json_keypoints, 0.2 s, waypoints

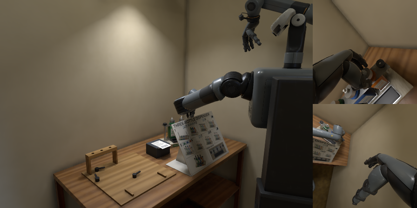R 387 118 691, -7 -39 -92, 89 39 -23, 96, tips 17 -13 122, 29 106 123, 6 107 125, -18 107 121. L 620 483 181, -1 1 -100, -89 -45 0, 41, tips 17 -18 124, 26 -75 124, 6 -75 124, -13 -40 66. Base. Camera -967 268 653, 93 29 -23, 29 -96 -1
{"right": {"points": [394.6, 165.1, 800.8, 334.9, 95.3, 704.2, 438.3, 140.5, 677.3], "thumb": [16.8, -12.8, 121.9], "index": [29.1, 106.0, 123.5], "middle": [5.6, 107.0, 124.6], "ring": [-18.0, 106.8, 121.1]}, "left": {"points": [620.5, 482.4, 301.2, 592.7, 469.7, 181.3, 646.7, 497.2, 181.2], "thumb": [16.6, -17.7, 123.6], "index": [26.1, -74.8, 124.4], "middle": [5.6, -74.8, 124.5], "ring": [-13.1, -40.0, 65.7]}, "base": [0.0, 0.0, 0.000]}

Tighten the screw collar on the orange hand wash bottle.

{"right": {"points": [395.0, 164.6, 800.9, 335.4, 94.9, 704.2, 438.8, 140.1, 677.4], "thumb": [16.8, -12.7, 121.9], "index": [29.1, 105.9, 123.5]}, "left": {"points": [621.6, 481.2, 302.2, 602.8, 459.1, 182.0, 639.3, 506.5, 182.5], "thumb": [16.6, -18.7, 123.6], "index": [25.6, -74.1, 124.4], "middle": [5.6, -74.5, 124.5], "ring": [-13.3, -40.1, 65.9]}}
